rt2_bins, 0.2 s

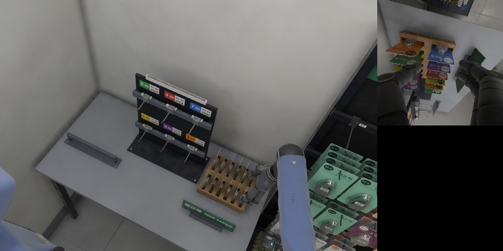R 761 -532 169, -1 30 -95, -99 -16 -3, 87, tips 0 -55 176, 15 54 178, -15 54 178. Base. Camera 31 -492 1533, 53 20 -82, 45 -89 8

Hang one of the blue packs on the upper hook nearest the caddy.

0 128 128 116 128 128 128 110 128 128 128 128 128 128 128 128 128 128 128 128
